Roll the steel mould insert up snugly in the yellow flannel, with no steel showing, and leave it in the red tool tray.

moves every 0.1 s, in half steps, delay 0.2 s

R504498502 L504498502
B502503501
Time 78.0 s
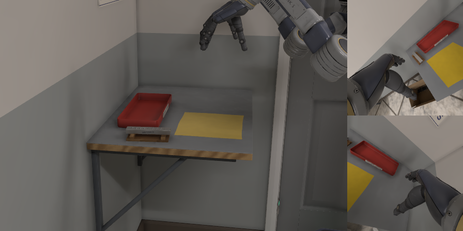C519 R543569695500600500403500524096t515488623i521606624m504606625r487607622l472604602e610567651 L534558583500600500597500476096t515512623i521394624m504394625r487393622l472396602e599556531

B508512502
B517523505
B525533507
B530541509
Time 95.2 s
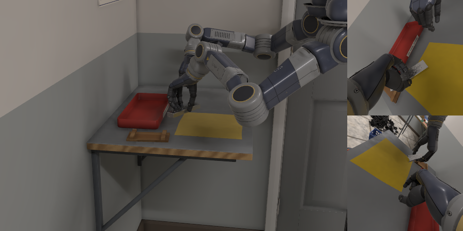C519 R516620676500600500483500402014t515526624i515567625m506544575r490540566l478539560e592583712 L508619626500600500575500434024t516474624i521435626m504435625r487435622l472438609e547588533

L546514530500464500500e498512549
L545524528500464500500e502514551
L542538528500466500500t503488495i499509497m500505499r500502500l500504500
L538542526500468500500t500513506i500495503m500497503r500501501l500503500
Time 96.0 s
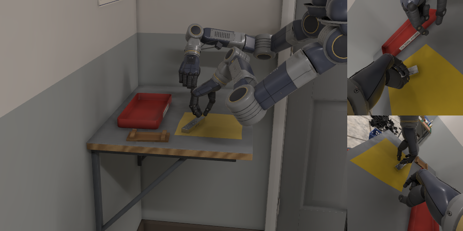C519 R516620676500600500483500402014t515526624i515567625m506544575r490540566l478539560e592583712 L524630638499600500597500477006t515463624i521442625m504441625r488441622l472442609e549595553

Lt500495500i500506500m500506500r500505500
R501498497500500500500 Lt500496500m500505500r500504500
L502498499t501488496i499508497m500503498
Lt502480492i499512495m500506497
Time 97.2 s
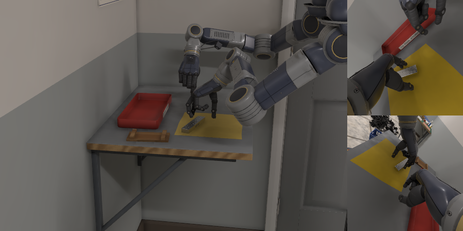C519 R516620676500600500483500401014t515526624i515567625m506544575r490540566l478539560e591582712 L524630638500600500597500477065t514489627i524409628m504409628r491466582l481464584e549595554

Lt500506499r500499499
Ll500500498
Lt500499500i500501500m500501500r499498497l500499497
L500500496500502500500t500487501i500509500m500509500
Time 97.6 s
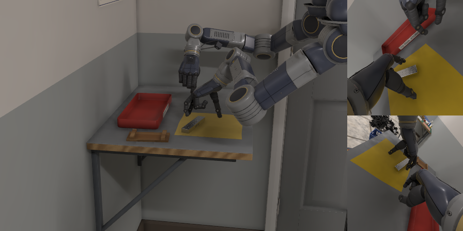C519 R516620676500600500483500401014t515526624i515567625m506544575r490540566l478539560e591582712 L524630638500600500597500477096t515511623i524396625m506394625r491461568l479462563e549595554

L495500492500504500500t500486501i500511500m500512500
L491498489501506502500t500487501m500512500
L491498489501508502500i500510499m500512500
L490500488500510500500t500498499i500512500m500512500
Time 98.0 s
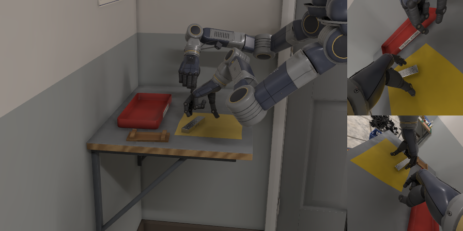C519 R516620676500600500483500401014t515526624i515567625m506544575r490540566l478539560e591582712 L523630637499600500597500476081t515501624i523406626m506403625r490460566l479461560e549596553

L490500488500510500500t500499498i500513500m500512500
L488498489501508502500t500493499i500506500m500506500
L488498489501508502500t500490500i500504500m500505500
L490500488500510500500t500501500i500501500m500501500
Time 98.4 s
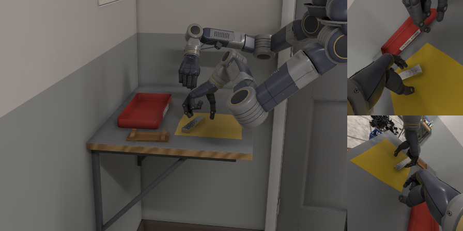C519 R516620676500600500483500401014t515526624i515567625m506544575r490540566l478539560e591582712 L521630635499600500595501469064t515496625i523418625m506416625r490460566l479461560e549596549

L490500488500510500500t500493500i500506500m500507499r500500499l500500498
L488498489501508502500t500497500i500501500m500502500r501500500l500500499
L488498489501508502500t500496500
L491502489500508500500t500496500i500500499m500501500
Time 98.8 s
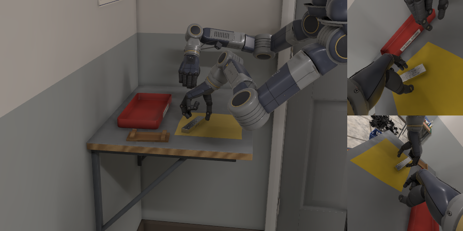C519 R516620676500600500483500401014t515526624i515567625m506544575r490540566l478539560e591582712 L518630633498600500593502462051t515489625i523424625m506422625r490460565l479461559e549596545

L492504491500508500500t500499500i500499500m500499500r500500501l500500501
L493506493
L496508493500504500500r499500500
L500508496
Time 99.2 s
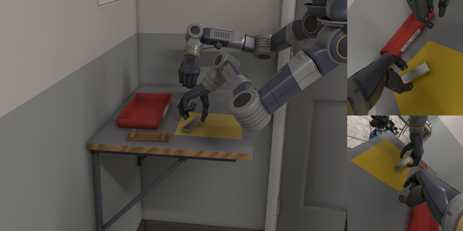C519 R516620676500600500483500401014t515526624i515567625m506544575r490540566l478539560e591582712 L515631631498600501590502457047t515485625i523423625m506423625r491460566l479461559e550596542

L501508497
L501508497
L502508499
L502508499
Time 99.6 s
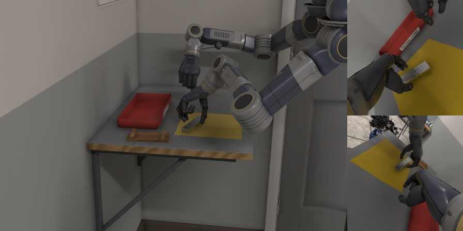C519 R516620676500600500483500401014t515526624i515567625m506544575r490540566l478539560e591582712 L515633630498600500590502456048t515485625i524422625m506422625r490460566l478461560e551596541

L503508498e500498496
L503508498
L501508497
L502508499
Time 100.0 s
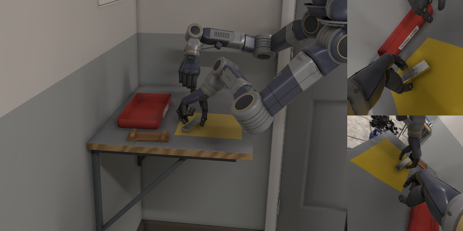C519 R516620676500600500483500401014t515526624i515567625m506544575r490540566l478539560e591582712 L515635630498600500590502456048t515485625i524422625m506422625r490460566l478461560e551597541

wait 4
Lt500498499m500501500
Lt500494500i500505500m500505500
hold
Lm500505500
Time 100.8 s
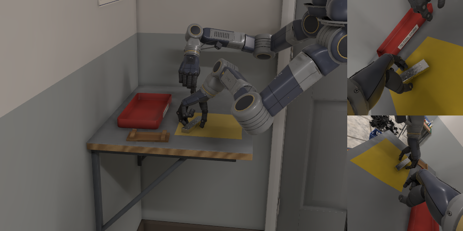C519 R516620676500600500483500401014t515526624i515567625m506544575r490540566l478539560e591582712 L515636630498600500590502456048t515485624i524422625m506422625r490460566l478461560e551597541

Lt500496500i500504500m500505500
Lt500496500i500504500m500505500
Lt500495500i500504500m500505500
Lt500495500i500504500m500505500
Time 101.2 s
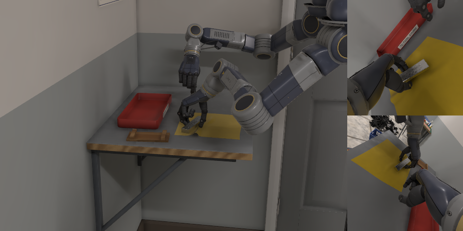C519 R516620676500600500483500401014t515526624i515567625m506544575r490540566l478539560e591582712 L515636630498600500590502456037t515480625i524427625m506428625r490460566l478461560e551597541

Lt500495500i500504500m500505500
Lt500494500i500499500m500499500
Lt500494500m500499500
Lt500491498i500504499m500505498l500500499
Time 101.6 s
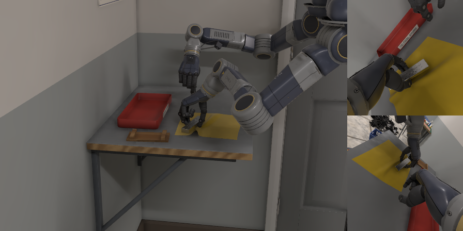C519 R516620676500600500483500401014t515526624i515567625m506544575r490540566l478539560e591582712 L515636631498600500590502456029t515476625i524432625m506433626r490460566l478461560e551597541

Lt501481494i499511498m500511496r500500497l500500498
Lt503472489i498516496m499516494l501500497
Lt503472489i498515496m499516494r500500497
Lr500500497l501499497
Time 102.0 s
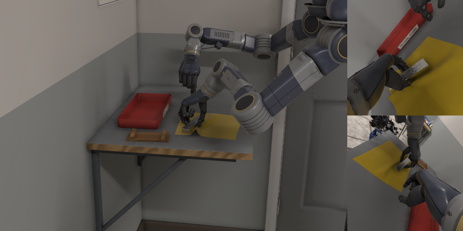C519 R516620676500600500483500401014t515526624i515567625m506544575r490540566l478539560e591582712 L515636630498600500590502456027t515473625i524431625m506432626r490460566l478461559e551597541

Lr500500497
L506492501501496502500i498515496l500500498
L510482505501492502500t503472490r500499497l500500498
L520478513500484500500
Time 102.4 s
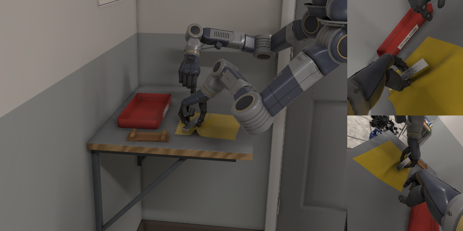C519 R516620676500600500483500401014t515526624i515567625m506544575r490540566l478539560e591582712 L515636630498600500590502456024t515472624i524433625m506433625r490460561l479460555e551597541

L529484519500476500500
L534490523501472502500t502471489i499516495m500516494r500499498l500499498
L536494522501472502500
L527500516500478500500
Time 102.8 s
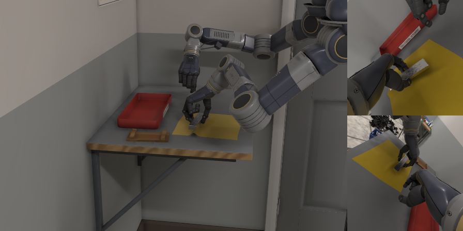C519 R516620676500600500483500401014t515526624i515567625m506544575r490540566l478539560e591582712 L518634633498600500594502466024t516472624i523433626m506434625r490459559l478460554e551597546

L514510507500488500500t503471489r500499499l500499498
L506510501e499500506
L502504499e497496499
Lr500499499e497496499
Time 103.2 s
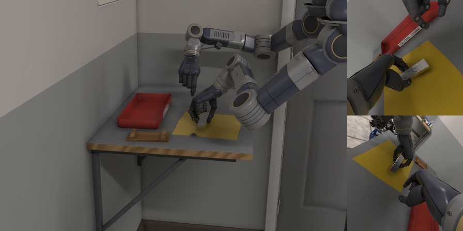C519 R516620676500600500483500401014t515526624i515567625m506544575r490540566l478539560e591582712 L524635637498600500598502482024t515472624i525433625m507434626r490459557l478459552e552599554

hold
hold
L502494496
L501488497
L499486498500506500500
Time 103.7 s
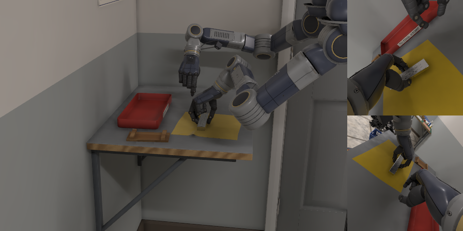C519 R516620676500600500483500401014t515526624i515567625m506544575r490540566l478539560e591582712 L524636637497600500598503482024t515473624i525433625m507434626r490457556l478458550e552599554

L496488498500514500500
L495496496500512500500
L498502497500506500500
L501504497
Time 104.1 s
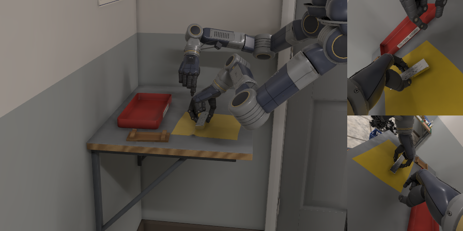C519 R516620676500600500483500401014t515526624i515567625m506544575r490540566l478539560e591582712 L523635637498600500597502476024t515472624i525433625m507434626r490457556l478458550e551598553

Lt504471489
hold
hold
L502498499t502479493i498511497m499512495
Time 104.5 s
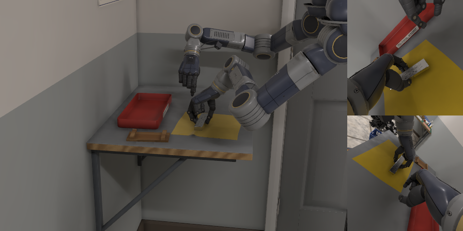C519 R516620676500600500483500401014t515526624i515567625m506544575r490540566l478539560e591582712 L523636637498600500597502475024t516473624i525433625m507434626r490457556l478458550e551598552

Lt500494499i499503499m500503499
Lt500501500i500499500m500499500
Lt500502500i500497500m500497500
Lt500502500i500496500m500496500
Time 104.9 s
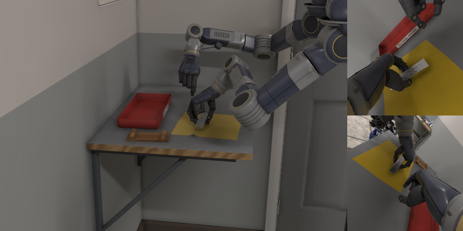C519 R516620676500600500483500401014t515526624i515567625m506544575r490540566l478539560e591582712 L523636637498600500597502475026t516474625i524433625m507434626r490457556l478458550e551598552

Lt500504500i500496500m500495500
Lt500506500i500495500m500494500r500502503l500501501
Lt499505500m499496500r500502506l500501504
Lr500501505l501502507
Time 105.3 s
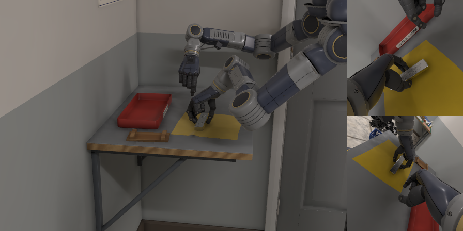C519 R516620676500600500483500401014t515526624i515567625m506544575r490540566l478539560e591582712 L523636637498600500597502475032t516477625i524429626m507430626r490457556l478458550e551598552

Lt499500500r500501503l501502506
L503496498r500500502l500501502
L503480498r500500502l500500502
L501462497r500500502
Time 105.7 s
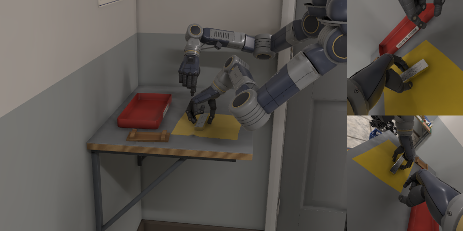C519 R516620676500600500483500401014t515526624i515567625m506544575r490540566l478539560e591582712 L523636637498600500597502475041t515481625i524426626m506426626r490459562l478460557e551598552

L501456497r500500502
L503462498r500500502l501500501e487482501
L503478498r500500502
L502494499500502500500
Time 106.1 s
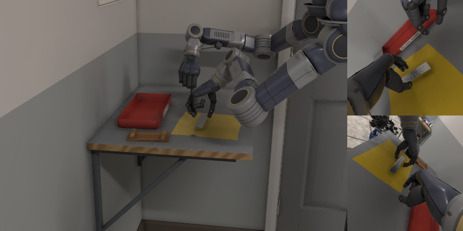C519 R516620676500600500483500401014t515526624i515567625m506544575r490540566l478539560e591582712 L523630637498600500597502475040t515481625i524426626m506426626r490459564l478460558e550596553

Ll500501501
hold
hold
Lm500500499
Lt500501500i499498500m500501499
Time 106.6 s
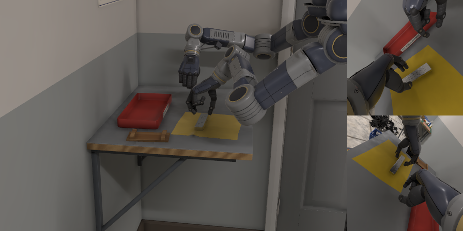C519 R516620676500600500483500401014t515526624i515567625m506544575r490540566l478539560e591582712 L523627637498600500596502474040t515481625i524426626m506426626r490459566l479461559e549595553

Lt500509501i498490502m499509496
Lt500520501i496479501m499525477
Lt500524500i495474499m500529458
Lt500523497i494480497m499520459
Li497488497m500506476
Li496496498m501502491
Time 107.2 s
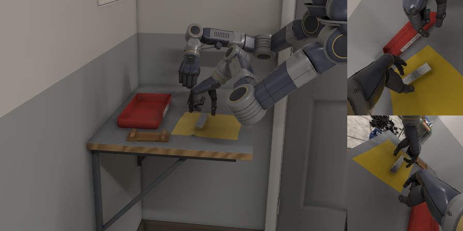C519 R516620676500600500483500401014t515526624i515567625m506544575r490540566l478539560e591582712 L523627637498600500596502474055t515498626i521406627m505450603r490459566l479461560e549595553

Lt500503499m501500495
Lm501500495
hold
hold
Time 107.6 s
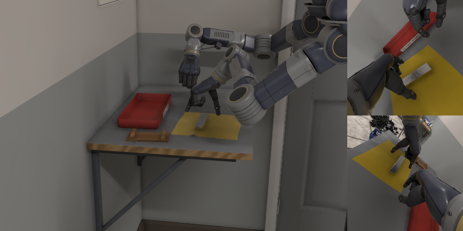C519 R516620676500600500483500401014t515526624i515567625m506544575r490540566l478539560e591582712 L523627637498600500596502474070t515512623i516397625m506457578r490459566l479461560e549595553

hold
R500500496 L495498492500514500500t500492502i500503501
R498502494 L486500485500528500500t500483502i500511501
R499504491 L481502481500534500500i500511500
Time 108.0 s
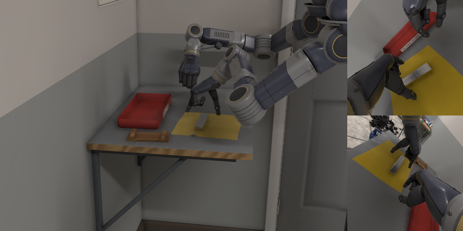C519 R516620676500600500483500401014t515526624i515567625m506544575r490540566l478539560e591582712 L523627637498600500596502472070t515512623i515398625m506456574r490459566l479461560e549595553

R498504489500502500500 L482500483502534499500t500488500i500509499
R496504491 L482500483502534499500t500491499i500508499
R497506492 L482500483500534500500t500490500i500512500e497488459
R496506491500502500500 L482500483500534500500t500488500i500513500e495486463
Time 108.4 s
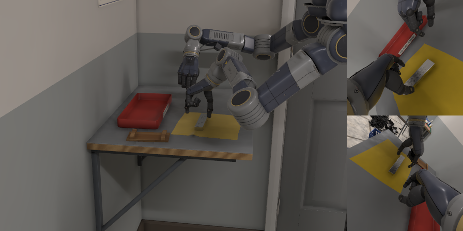C519 R515621675500600500483500402014t515526624i515567625m506544575r490540566l478539560e591583711 L518627634499600501586502449046t515494625i515411625m506456574r490459566l479461560e549595544

R495506489 L483500485500534500500t500489500i500512500e498488468
R495506489500502500500 L483502485500532500500t500491500i500512500e499488472
R497508488 L482502483500532500500t500491500i500505500
R496510486501502502500 L482500483500534500500t500498500i500505500
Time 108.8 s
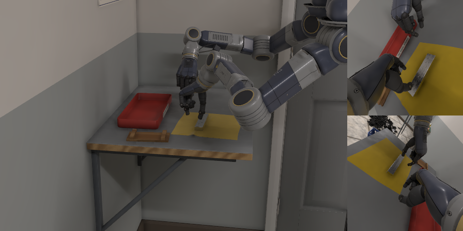C519 R514623673500600500481500402014t515526624i515567625m506544575r490540566l478539560e590584711 L515628631499600500572501431028t515483625i515424625m506456574r490459566l479461560e549592536

R494508487 L482500483500534500500t500497500i500503500
R494508487500502500500 L483500485500534500500t500498499i500504499
R495508489500504500500 L483500485500534500500t501490498i501510498m500500498r500500499l500499498
R495508489 L482500483500534500500t500497500i500503500m499500500r499500500l500499500
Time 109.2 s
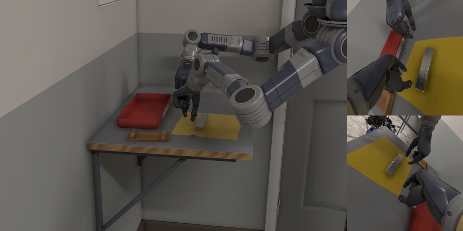C519 R512625670500600500480500402014t515526624i515567625m506544575r490540566l478539560e589585709 L510628627499600500550501414017t515476625i515432625m506457574r490459566l479461560e548589531

R495508489500502500500 L483500485500534500500t501493499i501507499m500500499r500500499l500500499
R495508489 L483502485500534500500t500503501i499495501m500500501r500500501l500500501
R496506491500502500500 L483502485500534500500m500500501e489486509
R499504491 L483500485500534500500
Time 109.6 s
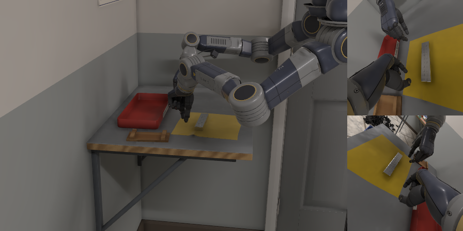C519 R511627668500600500478500402014t515526624i515567625m506544575r490540566l478539560e588585708 L506629624499600500527501404007t515470624i516438625m506457573r490460565l478461559e547587530

R499504491 L483500485500534500500
R497504492 L485502484500534500500t500501500
R497504492500502500500 L483502485498534501500
R498504494 L483500485498534501500
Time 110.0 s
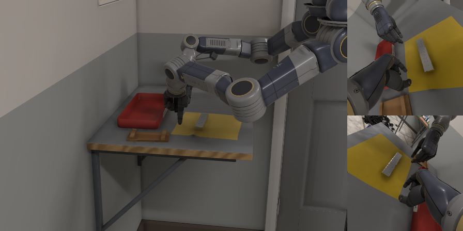C519 R510628667500600500477500403014t515526624i515567625m506544575r490540566l478539560e587586707 L502629622500600501504501400013t515473624i515433625m506457574r490460566l478461560e545585533

R500504496 L484500486500532500500
L492500491500520500500
L500498496
R502498496
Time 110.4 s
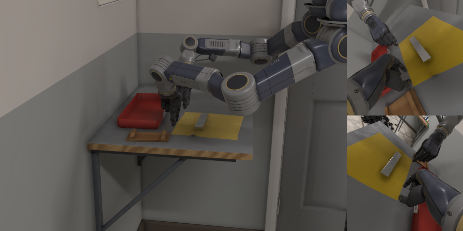C519 R509630666500600500477500403014t515526624i515567625m506544575r490540566l478539560e586586706 L498630619500600500479500402014t515473624i515433625m506457574r490460566l478461560e542582538

L502498499500500500500
L502500499
hold
R503502501 L503502498
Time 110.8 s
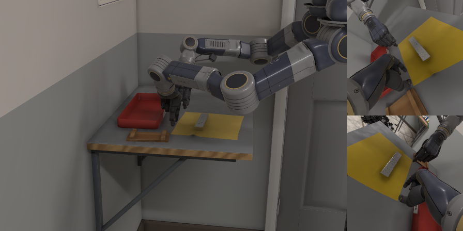C519 R509630665500600500477500403014t515526624i515567625m506544575r490540566l478539560e586586706 L498630618500600500476500403014t515473624i515433625m506457574r490460566l478461560e542582539

R503516501 L503518498500498500500
R504532500500498500500 L504534500500496500500
R503534498 L503534501e503508505
R502524499501498502500 L502524499
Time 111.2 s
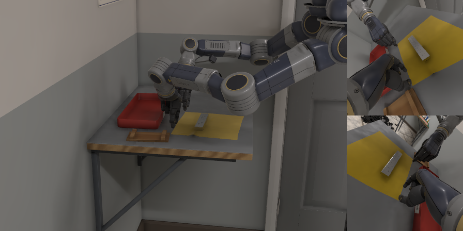C519 R509631665500600500476500403014t515526624i515567625m506544575r490540566l478539560e587587706 L498631618500600500477500403014t515473624i515433625m506457574r490460566l478461560e542582539

R503512501 L502512499
hold
hold
hold
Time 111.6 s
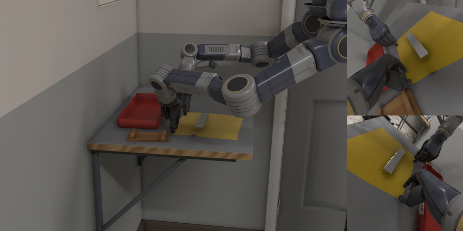C519 R509636665500600500478500402014t515526624i515567625m506544575r490540566l478539560e587589704 L498636618500600500478500402014t515474624i515433625m506457574r490460566l478461560e543584539

R501504497t500505500i500496500 L503504501t500495500i500504500
R500506496 L504506502
R501506494i500496500 L502506503i500504500
R500506496t500505500i500495500 L502506503t500496500i500505500
R500506496 L502506503t500496500
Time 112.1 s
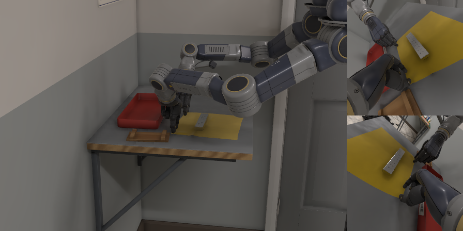C519 R509636665499600500478500402010t515529624i515564625m506544575r490540566l478539560e587589704 L498636619500600500478500402009t515470624i515436625m506457574r490460566l478461560e543584540

R501506494t500504500i501496500 L502506503t500496500i500504500
R501506494t500505500i501495500 L504506502t500496500i501505500
R501506494i501495500 L504506502t500495500
R501506494t500505500i500495500 L504506502t500495500i501505500
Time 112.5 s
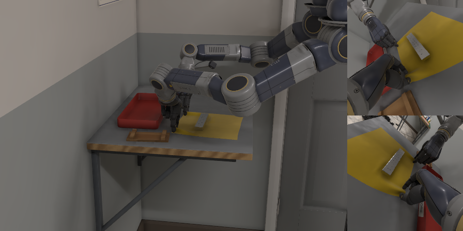C519 R509636664499600500478500402004t515533624i516559625m506544575r490540566l478539560e586589704 L498636620500600500478500402004t515467624i516441625m506457574r490460566l478461560e543584541

R502506496t500505500i500495500 L504506502t500495500i500505500
R502506496t500505500i500495500 L504506502t500495500i500505500
Rt500506499i501494499 L504506502t500495500i500505499
Rt500506500i501494499 L503506501t500494500i501506499
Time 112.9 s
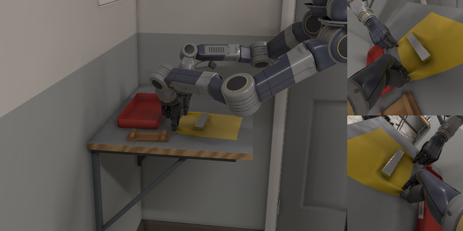C519 R508636663499600500478500402000t515537625i516554626m506544575r490540566l478539560e586589704 L498636621500600500478500402000t515462625i516446626m506457574r490460566l478461560e543584541

Rt500507499i501494498 Lt500492499i501506498
Rt501506498m500500499l501500499 Lt501494499i501503499
R502506499t502510496i502489496m500500497r500500498l501501498 Lt501490497i501508498m500500499r500500499l501500499
R502500499t502515495i503485495r500500497l501500497e498494504 L502500499t501485495i502512496m500500497r500500497l501500497
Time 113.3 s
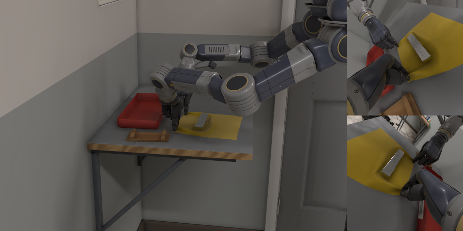C519 R509636663499600500478500402000t514539626i516553626m506544575r490540566l478539560e586589703 L498636621500600500478500402000t514462626i516448626m506457574r490460566l478461560e543584541

R504492500t502517495m500500497 L503492498t501483494i502514495
R506482501i502486495m500500497r500500497l501500497 L505482497m500500497r500500497
R508476502m500500497r500500497 L507476496m500500497r500500497l501500498
R507482500m500500497l501500497 L507482496m500500497l501500498
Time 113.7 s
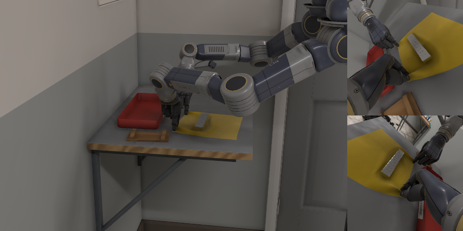C519 R509636662500600500478500402000t516539625i520551626m506544571r490540563l479539557e586588704 L498635621500600500478500402000t515461626i516448626m506457571r490460563l479461557e543584541

Rm500500497r500500497l500500498 Lm500500497r500500497l500500498
Rm500500497l500500498 Lm500500497r500500497l500500498
Rm500500497r500501497l500500498 Lm500500497l500500498
R502498499m500500497l500501498 Lm500500497r500499497l500499498
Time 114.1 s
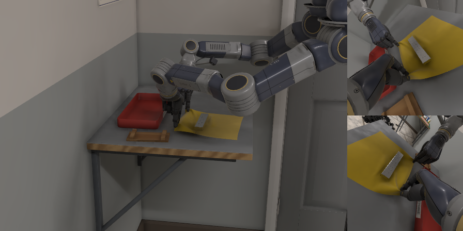C519 R509633663500600500478500402000t515539626i521550626m506544567r491540560l479539554e586588705 L499633621500600500478500402000t514461626i516448626m506457568r490460560l479460555e542583540

Rm500500497 Lm500500497l500499498
Rm500501498r499501499 Lm500499498
Rr499501499l500501499 Lr499499499l500499499
Lm500499499
